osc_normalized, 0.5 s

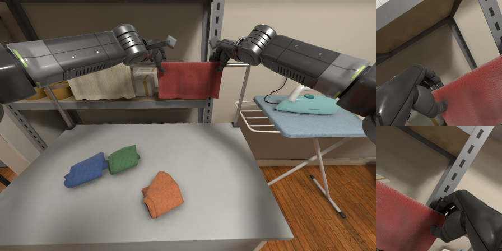R 782 -118 1122, 56 21 -80, 82 2 57, 27, tips 15 25 124, 21 68 125, 4 67 126, -13 66 122, -28 74 110. L 778 98 1124, 57 -18 -80, -82 -1 -58, 28, tips 15 -24 124, 21 -67 125, 4 -66 126, -13 -65 122, -28 -67 109. Base. Head 0 27. Camera 171 0 1278, 80 0 -60, 0 -100 0

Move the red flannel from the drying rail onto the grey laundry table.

[0.003, 0.003, -0.002, 0.000, 0.000, 0.000, 0.88, 0.001, 0.036, 0.001, 0.001, -0.044, 0.004, -0.001, -0.026, 0.002, -0.002, -0.038, 0.000, -0.001, -0.053, 0.000, 0.000, 0.002, 0.001, 0.000, 0.000, 0.000, 0.90, 0.001, -0.036, 0.001, 0.001, 0.045, -0.002, -0.001, 0.026, -0.001, -0.001, 0.017, -0.004, 0.002, 0.051, 0.000, 0.000, 0.000, 0.000, 0.000, 0.000]
